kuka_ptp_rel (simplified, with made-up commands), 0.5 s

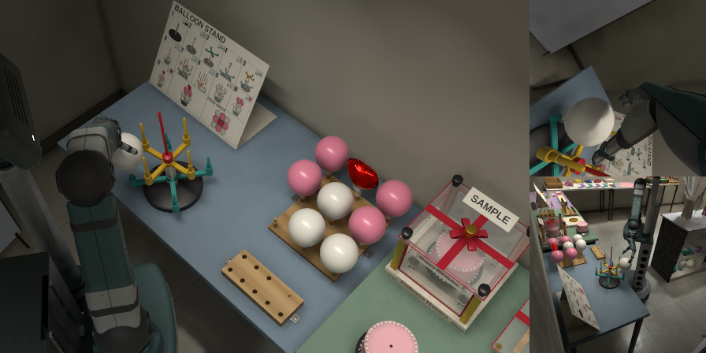R joints -91 21 113 0 -43, 66 581 272, 41 27 -87, -55 83 0, 96, tips 15 -12 123, 21 106 124, 4 106 126. Torso joints 637. Base. Camera 243 -533 1597, 11 57 -82, 98 -18 1

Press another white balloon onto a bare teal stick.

PTP_REL {A1 0.40, A2 -3.05, A3 0.12, A4 2.95, A5 0.07}
